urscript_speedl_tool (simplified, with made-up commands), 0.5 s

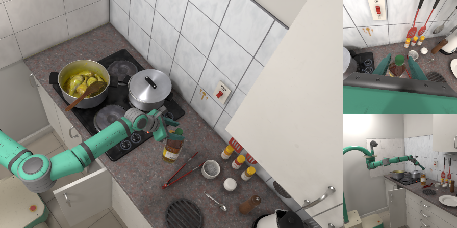R 231 1213 677, 73 65 23, 31 -1 -95, 62. Camera 2394, 14 84 53, 99 -16 0

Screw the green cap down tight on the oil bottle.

speedl(in_tool([0.002, 0.005, -0.001, 0.80, 0.00, -0.67]), a=5)
rq_move(138)
